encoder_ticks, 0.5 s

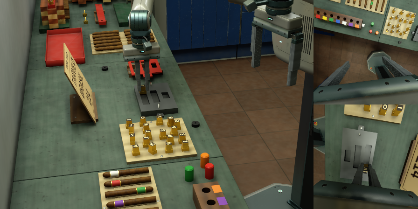R joints 97 60 -107 115 -91 79 -14, 534 -345 53, 0 0 -100, 93 -36 0, 17. L joints 120 51 -89 120 119 -101 72, 460 248 325, 0 0 -100, 0 -100 0, 128. Torso joints 703. Base. Camera 1361 1184 921, -44 -76 -48, -86 51 -3
3153,2730,833,3352,1011,2945,1885,17,3411,2627,1036,3411,3398,899,2867,128,703,0,0,2048

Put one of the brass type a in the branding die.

3139,2731,829,3349,998,2933,1887,0,3411,2627,1036,3411,3398,899,2867,128,703,0,0,2048
